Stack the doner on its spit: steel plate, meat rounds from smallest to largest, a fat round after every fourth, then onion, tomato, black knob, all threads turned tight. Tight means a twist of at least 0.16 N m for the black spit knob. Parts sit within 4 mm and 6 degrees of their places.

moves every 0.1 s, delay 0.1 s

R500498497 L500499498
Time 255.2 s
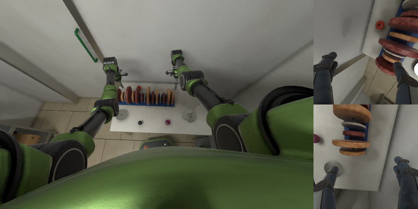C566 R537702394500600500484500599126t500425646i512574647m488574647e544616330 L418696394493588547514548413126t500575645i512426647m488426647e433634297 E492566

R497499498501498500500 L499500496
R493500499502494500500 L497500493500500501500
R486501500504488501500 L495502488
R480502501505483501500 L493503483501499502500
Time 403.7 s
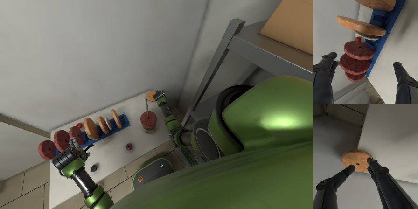C556 R494713415468588534443511418027t500466645i512511656m488511655e531655300 L372689286445563554545577455126t500575645i512426647m488426647e455661205 E471556

R480510558503488500500
R483508546503489500500
R488504530502492501500
hold
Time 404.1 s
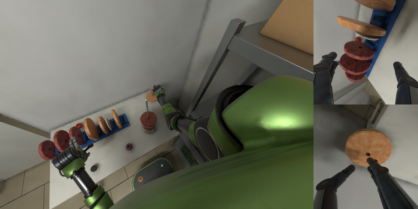C556 R488717432463587532455513412027t500466645i512511656m488511655e526644319 L372689286445564554545577455126t500575645i512426647m488426647e455661204 E471556

hold
hold
R500499499
hold
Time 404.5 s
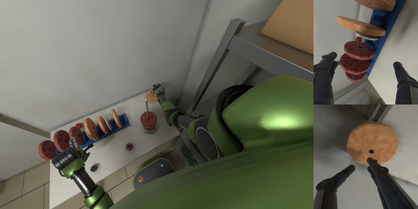C556 R488717433462587532455513412027t500466645i512511656m488511655e525643321 L372689286445563554545577455126t500575645i512426647m488426647e455661204 E471556

hold
R499505499
R499511499
R499514498
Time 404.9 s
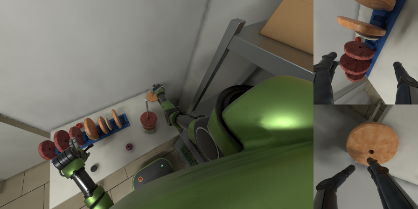C556 R487718433462587532455513412027t500466645i512511656m488511655e525642322 L372689286445563554545577455126t500575645i512426647m488426647e455661204 E471556

R499512499
R500510498
R500508499
R500507499
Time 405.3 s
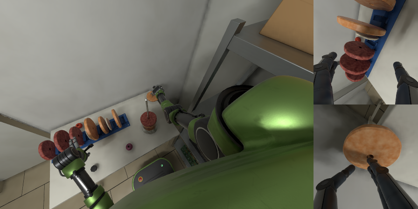C556 R487722433462587532455513412027t500466645i512511656m488511655e524640324 L372689286445563554545577455126t500575645i512426647m488426647e455661204 E471556

R500506499
R501505498
hold
hold
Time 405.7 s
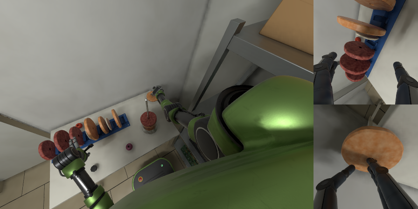C556 R487724433462587532455513412027t500466645i512510656m488511655e524639326 L372689286445563554545577455126t500575645i512426647m488426647e455661204 E471556

hold
R501499495500501499500
R502499489
R503499482499503499500
R504499475499504500500
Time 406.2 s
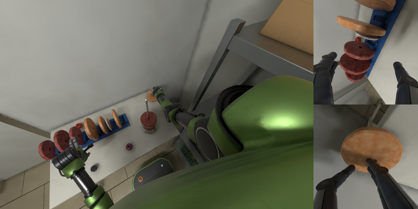C556 R487725431463587532455514412026t500466645i512509656m488511655e524642322 L372689286445564554545577455126t500575645i512426647m488426647e455661204 E471556

R504499469499505500500
R504499463499505500500
R506499461498506500500
R508499460498506500500
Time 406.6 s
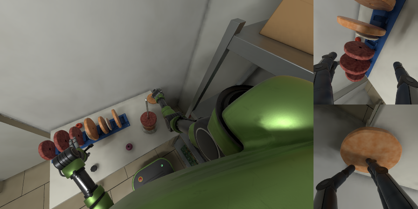C556 R489724421465588533450513414026t500466645i512509656m488511655e527651309 L372689286445563554545577455126t500575645i512426647m488426647e455661204 E471556

R511499461498506500500
R513500461498506500500
R516500462498506500500
R517500463498506500500
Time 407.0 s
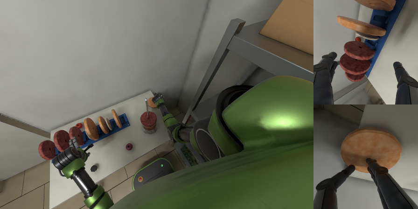C556 R493724409468588534444511418026t500466645i512509656m488511655e531657296 L372689286445563554545577455126t500575645i512426647m488426647e455661204 E471556

R519500464498506500500
R519500464498506500500
R520500464498506500500
R520500464498506500500
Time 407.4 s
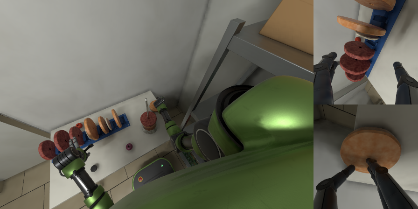C556 R499725397470589534438509422026t500466645i512509656m488511655e536660284 L372689286445563554545577455126t500575645i512426647m488426647e455661205 E471556

R520500464498506500500
R520500464498507500500
R521500464498507500500
R521500465498506500500
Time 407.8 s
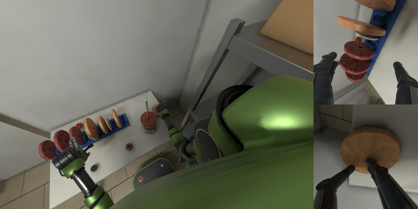C556 R505725386473590534433507426026t500466645i512509656m488511655e540662273 L372689286445563554545577455126t500575645i512426647m488426647e454661205 E471556

R521500465498506500500
R520500465498506500500
R520500464498506500500
R519500464498506500500
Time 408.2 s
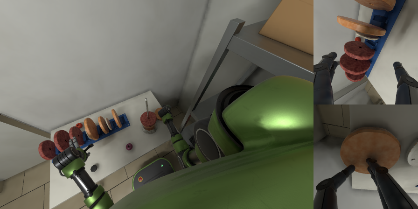C556 R512725375475591534428506431027t500466645i512509656m488511655e544662262 L372689286445563554545577455126t500575645i512426647m488426647e454661205 E471556

R519500464498506500500
R517500463498506500500
R516500462498507501500
R514500462498507501500
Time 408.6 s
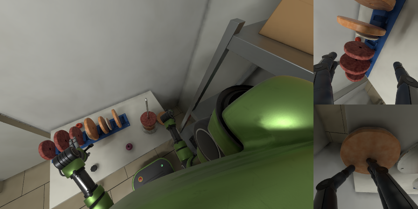C556 R519725363477591534423504436027t500466645i512510656m488511655e548660252 L372689286445563554545577455126t500575645i512426647m488426647e454661205 E471556

R512500461498507501500
R509500461498506500500
R506500460498506500500
R503500460498506500500
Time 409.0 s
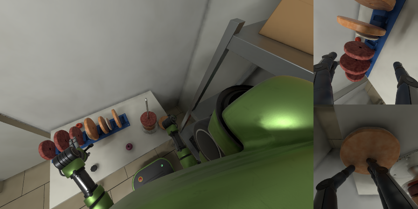C556 R522725350479592534418503443027t500466645i512510656m488511655e553658242 L372689286445563554545577455126t500575645i512426647m488426647e454661205 E471556

R501500460498506501500
R500501462498506501500
R498501467498505501500
R498500474498504501500
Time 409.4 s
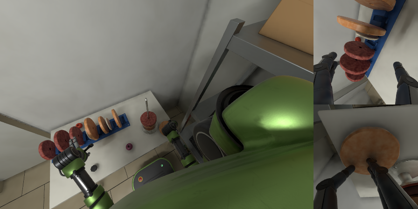C556 R523725337481592533414501448026t500466645i512509656m488510655e560654236 L372689286445563554545577455126t500575645i512426647m488426647e454661205 E471556

R498500484
R499500492
hold
hold
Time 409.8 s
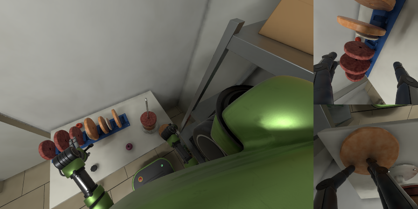C556 R522725332481593532413500451026t500466645i512509656m488510655e563653235 L372689286445563554545577455126t500575645i512426647m488426647e454661205 E471556

hold
R498500492500501500500
R495501485500502500500
R493501478499503500500
R493501476499504500500
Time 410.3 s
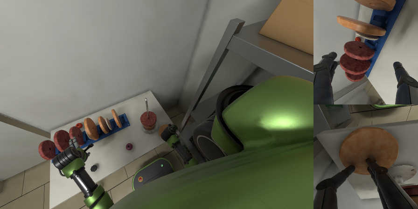C556 R521725329482593533412500452025t500466645i512508655m488510655e567653235 L372689286445563554545577455126t500575645i512426647m488426647e454661205 E471556

R493501475499504501500
R492501475499504501500
R492501475498504501500
R492501475498504500500
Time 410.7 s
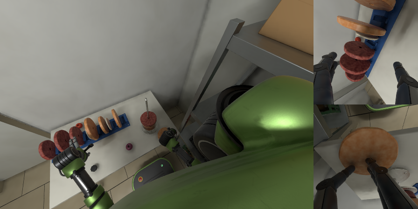C556 R519725322483593533410499456025t500466645i512507655m488510655e574651238 L372689286445563554545577455126t500575645i512426647m488426647e454661205 E471556

R492501477498503500500
R493500480499503500500
R495497486
R497492492
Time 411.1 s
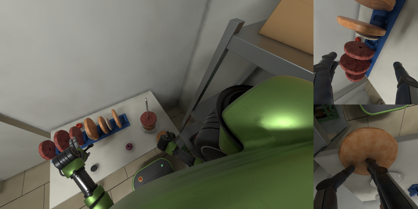C556 R517725315484593532409498460025t500466645i512507655m488510655e579651243 L372689286445563554545577455126t500575645i512426647m488426647e454661205 E471556

R499486498
R499480500
R498470502
R498461503
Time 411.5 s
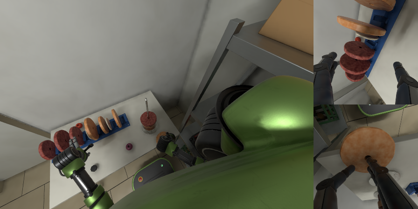C556 R516720314484593532408498460027t500466645i512510656m488510655e580650243 L372689286445563554545577455126t500575645i512426647m488426647e454661205 E471556

R498460504
R498466504
R499478502
hold
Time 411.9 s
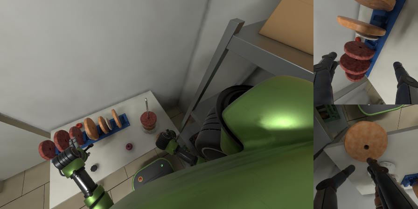C556 R515708315484593532408498460027t500466645i512510656m488510655e580650243 L372689287445563554545577455126t500575645i512426647m488426647e454661205 E471556

R500496500
hold
hold
hold
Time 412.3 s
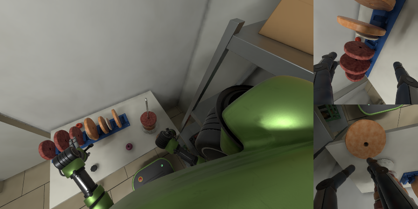C556 R515706315484593532408498460027t500466645i512510656m488510655e580650243 L372689286445563554545577455126t500575645i512426647m488426647e454661205 E471556

B500502500
B500507500
B500515500
R499499499500500500500 B500524500
R498499498 B500532500
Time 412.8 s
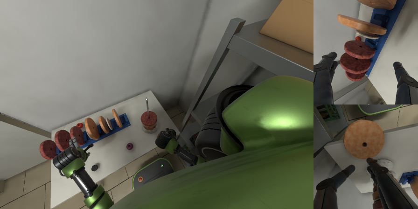C556 R515707315484593532408497460027t500466645i512510656m488510655e577650241 L371689286445563554545577455126t500575645i512426647m488426647e451661204 E471556

R497499498 B500540500
B499546500
B499553500
B499558500
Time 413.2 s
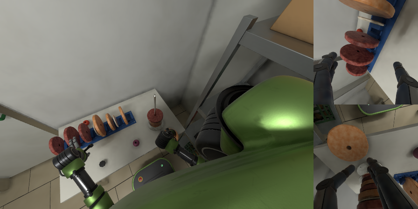C556 R515706315484593532408497460027t500466645i512510656m488510655e577650241 L372689286445563554545577455126t500575645i512426647m488426647e451661203 E471556

B500563500
B500567500
B500571500
B499574500
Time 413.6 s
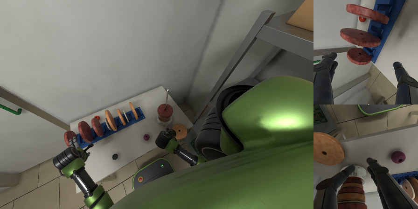C556 R515706315484593532408497460027t500466645i512510656m488510655e576650240 L372689286445563554545577455126t500575645i512426647m488426647e450661203 E471556

B499575500
B499575500
B500574500
B500573500
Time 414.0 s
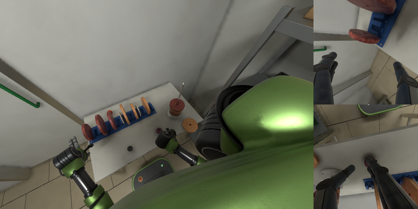C556 R515706315484593532408498460027t500466645i512510656m488510655e577650241 L372689287445563554545577455126t500575645i512426647m488426647e451661204 E471556

B500571500
B499567500
B499563500
B499558500
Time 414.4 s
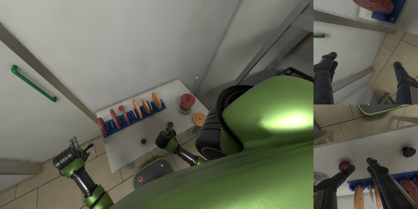C556 R516706315484593532408498460027t500466645i512510656m488510655e581650243 L372690287445564554545577455126t500575645i512426647m488426647e455661205 E471556

B500552500
B500546500
B500539500
B500531500
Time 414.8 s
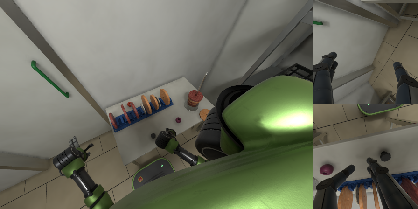C556 R516706315484593532408498460027t500466645i512510656m488510655e579650242 L372690287445563554545577455126t500575645i512426647m488426647e453661205 E471556

B500523500
B500515500
B500507500
hold
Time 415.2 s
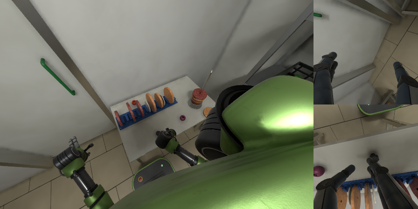C556 R516706315484593532408498460027t500466645i512510656m488510655e581650243 L373690287445563554545577455126t500575645i512426647m488426647e455661206 E471556

hold
hold
hold
hold
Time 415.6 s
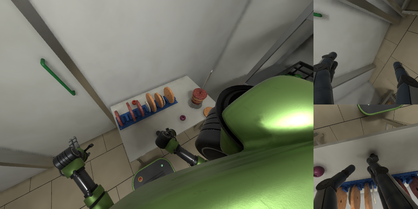C556 R515706315484593532408497460027t500466645i512510656m488510655e579650242 L372689286445563554545577455126t500575645i512426647m488426647e454661205 E471556

R496500506498504503500
R493501515495508506500
R490502528491514512500
R490502538489518516500
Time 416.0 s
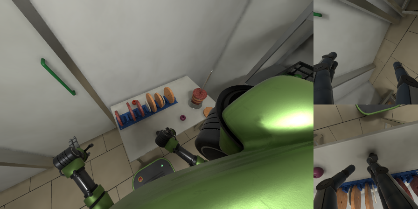C556 R514707318482594530407493465027t500466645i512510656m488510655e573652241 L372689287445563554545577455126t500575645i512426647m488426647e454661205 E471556

R493501544488520519500
R497501546488521521500
R502502543489521522500
R506503539489521523500
